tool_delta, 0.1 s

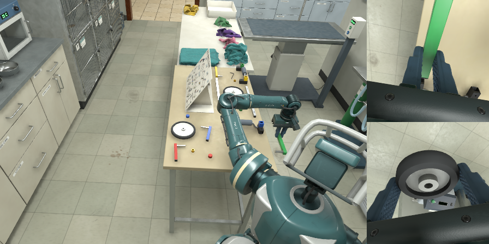R 846 882 576, 27 94 22, -61 -1 79, 78. L 524 887 937, 0 100 2, -100 0 4, 15. Base. Camera 1882, 2 66 75, 100 -4 0

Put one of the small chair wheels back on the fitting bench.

R500500500500500500490 L500500500500500500485 B551473542
